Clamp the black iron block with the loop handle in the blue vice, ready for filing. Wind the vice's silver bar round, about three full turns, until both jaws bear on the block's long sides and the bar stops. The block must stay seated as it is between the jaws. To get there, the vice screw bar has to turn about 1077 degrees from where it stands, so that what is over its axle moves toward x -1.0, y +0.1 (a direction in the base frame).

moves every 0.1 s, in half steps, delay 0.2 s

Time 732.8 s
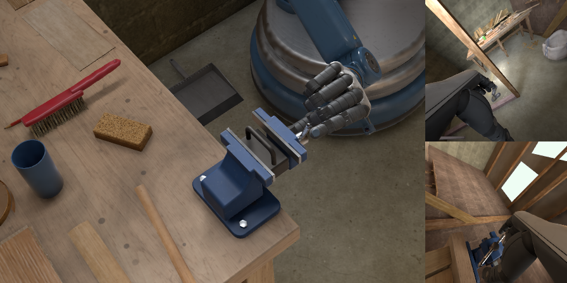C554 R510722404422495438544425451069t519509676i516638675m509562605r486557593l470555585e498681537 L624681503500600500436500577136t521516675i530352677m506351678r482350673l460353646e615683617

R527498525515500512500
R518496518522500516500
R505496510526500519500
R502496504528498521500
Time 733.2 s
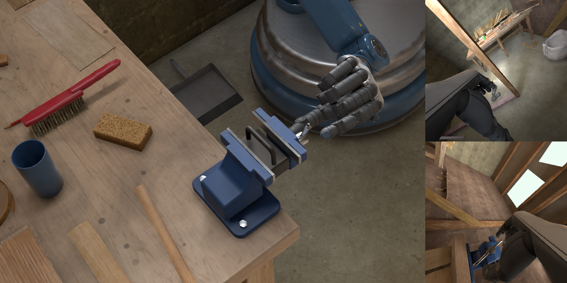C554 R517722408422495437549433444059t522512676i521622678m509562605r486557593l470555585e498682543 L624681503500600501436500577136t521516675i530352677m506351678r482350673l460353646e615683617

R498496502530498521500t499500500
R500496502530500521500
R500496504530500521500
R500496504530498521500 L502498504
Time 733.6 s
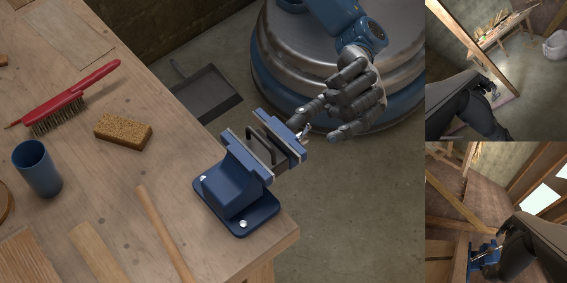C554 R517722409422496437556451433058t522512676i521621678m509562605r486557593l470555585e492681550 L624681503500600501436500577136t521516675i530352677m506351678r482350673l460353646e615683617

R498496502530498521500
R500496502530498521500
R500496502530500521500e496500515
R500496504530500521500e488498503
